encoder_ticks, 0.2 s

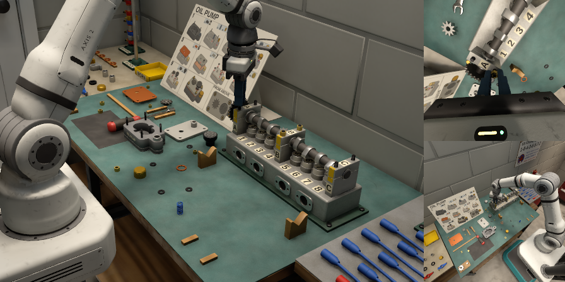R joints -10 31 95 0 53 -117, 610 100 163, 0 0 -100, -79 -61 0, 12. Torso joints 483. Base. Camera -135 -857 709, 50 72 -48, 83 -56 1
1931,2402,3133,2050,2656,712,12,483,0,0,2048

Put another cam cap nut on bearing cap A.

1932,2408,3138,2053,2645,717,6,483,0,0,2048
